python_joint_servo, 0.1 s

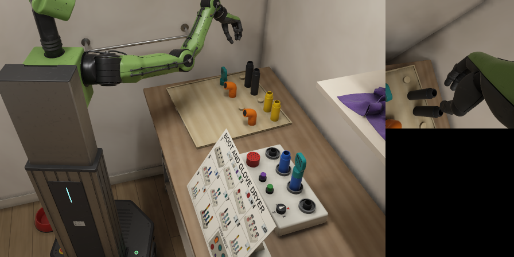R joints 59 46 62 -92 -4, 544 -642 274, -27 -31 -91, 79 -62 -2, 30, tips 15 24 124, 23 70 125, 7 69 126, -10 40 66. Torso joints 688. Base. Camera -1102 -548 1187, 74 5 -67, 5 -100 -2
arm.servo_j([1.037, 0.799, 1.075, -1.608, -0.078])
arm.gripper.move(0.030)
arm.move_thumb(0.015, 0.024, 0.124)
arm.move_index(0.023, 0.070, 0.125)
arm.move_middle(0.007, 0.069, 0.126)
arm.move_ring(-0.010, 0.040, 0.066)
torso.move(0.688)
base.move(0.000, 0.000, 0.000)

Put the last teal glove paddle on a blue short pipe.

arm.servo_j([1.038, 0.800, 1.074, -1.608, -0.078])
base.move(0.000, 0.000, 0.077)
